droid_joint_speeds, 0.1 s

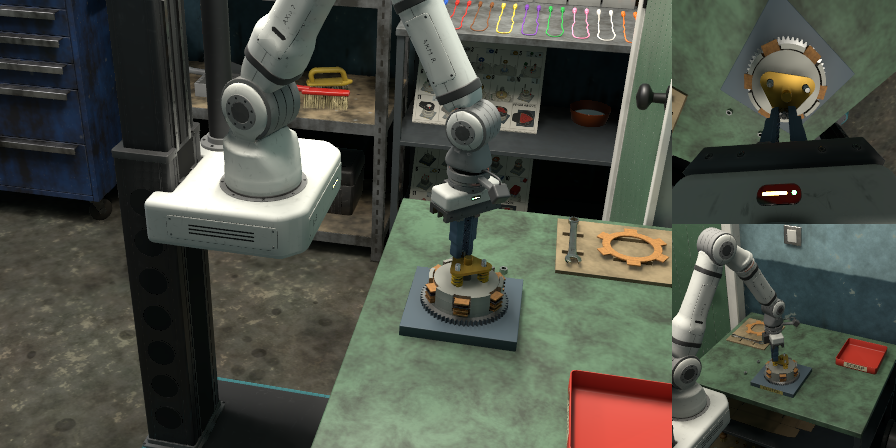R joints 20 23 125 -1 32 -153, 452 -140 110, -1 0 -100, -72 -70 1, 12. Torso joints 509. Base. Camera 555 -1464 890, -20 85 -49, 97 24 1

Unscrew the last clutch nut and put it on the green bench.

[0.00, -0.02, 0.08, 0.00, -0.16, -0.16, 1.00, 0.000, 0.000, 0.000, 0.00]
